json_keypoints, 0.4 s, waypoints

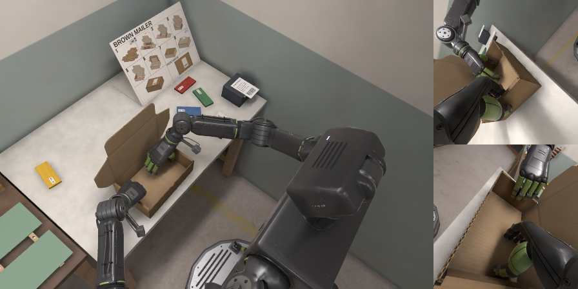R 534 -56 820, 6 -7 -100, 16 99 -6, 65, tips 15 7 124, 20 86 125, 4 88 125, -13 87 122, -27 88 109. L 510 128 852, 33 1 -94, -1 100 1, 5, tips 16 -40 124, 21 -59 125, 4 -59 125, -13 -59 121, -27 -58 109. Base. Camera 122 365 1883, 24 -50 -83, -80 -59 13
{"right": {"points": [526.8, -47.2, 939.8, 527.3, -98.2, 823.1, 540.7, -14.0, 817.6], "thumb": [14.7, 6.5, 124.3], "index": [20.4, 86.1, 125.3], "middle": [4.2, 87.7, 125.2], "ring": [-12.8, 87.5, 121.6], "little": [-27.1, 88.4, 109.4]}, "left": {"points": [470.1, 126.6, 965.6, 510.1, 139.9, 852.6, 510.2, 115.4, 852.4], "thumb": [15.7, -39.5, 124.4], "index": [21.4, -58.9, 125.1], "middle": [3.9, -59.2, 124.8], "ring": [-12.5, -58.9, 121.2], "little": [-27.4, -58.1, 108.9]}, "base": [0.0, 0.0, 0.000]}

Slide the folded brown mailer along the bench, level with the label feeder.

{"right": {"points": [521.2, -51.3, 988.3, 521.1, -104.4, 872.3, 534.6, -18.9, 865.6], "thumb": [14.8, 6.4, 124.6], "index": [21.4, 90.1, 125.3], "middle": [4.2, 87.8, 125.2], "ring": [-12.7, 87.2, 121.5], "little": [-27.7, 89.7, 108.8]}, "left": {"points": [470.9, 126.3, 974.6, 510.8, 138.9, 861.6, 511.0, 115.5, 861.4], "thumb": [15.7, -39.0, 124.4], "index": [21.3, -60.1, 125.7], "middle": [3.9, -59.8, 124.8], "ring": [-12.5, -60.0, 121.8], "little": [-27.5, -59.7, 108.9]}, "base": [-0.1, 0.0, 0.000]}
